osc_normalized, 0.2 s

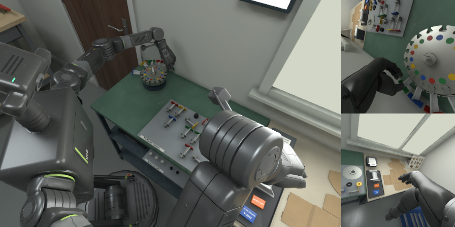R 502 -285 541, 0 0 -100, 100 0 0, 96, tips 15 -12 123, 21 106 124, 4 106 125, -13 107 122, -28 104 102. L 494 592 114, 23 36 -90, -26 92 30, 16, tips 14 -31 125, 24 -62 125, 6 -62 126, -10 -40 66, -22 -39 59. Base. Camera 299 -385 943, 12 58 -80, 98 -22 -1

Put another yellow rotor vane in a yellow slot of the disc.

[0.000, 0.000, 0.000, 0.000, 0.000, 0.000, -1.00, 0.000, 0.000, 0.000, 0.000, 0.000, 0.000, 0.000, 0.000, 0.000, 0.000, 0.000, 0.000, 0.000, 0.000, 0.000, -0.001, -0.221, 0.012, -0.007, 0.002, 0.062, 0.67, 0.000, 0.000, 0.000, 0.000, 0.000, 0.000, 0.000, 0.000, 0.000, 0.000, 0.000, 0.000, -0.003, -0.002, 0.006, 0.000, 0.000, 0.000]
